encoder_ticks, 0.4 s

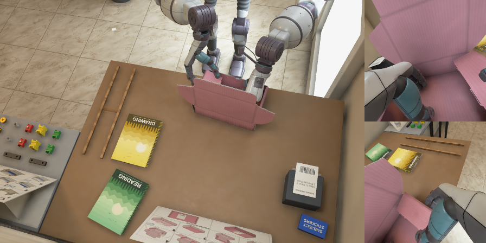R joints 43 12 -44 100 14 -93 141, 697 72 895, 38 64 -67, 22 -76 -61, 78, tips 21 13 154, 30 115 155, 5 109 154. L joints 31 30 -22 96 23 -61 39, 739 233 825, 9 -24 -97, -98 -17 -5, 60, tips 22 -18 153, 30 -98 154, 6 -98 154. Torso joints 544. Base. Camera 1433 286 2087, -39 -20 -90, -28 96 -8
2540,2189,1542,3189,2212,989,3647,78,21,13,154,30,115,155,5,109,154,2403,2387,1795,3138,2314,1355,2492,60,22,-18,153,30,-98,154,6,-98,154,544,0,0,2048

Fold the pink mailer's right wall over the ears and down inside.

2563,2170,1493,3141,2135,972,3681,69,21,16,154,30,107,155,5,101,154,2396,2383,1794,3128,2305,1374,2493,62,20,-16,154,30,-97,154,6,-99,155,542,0,0,2048
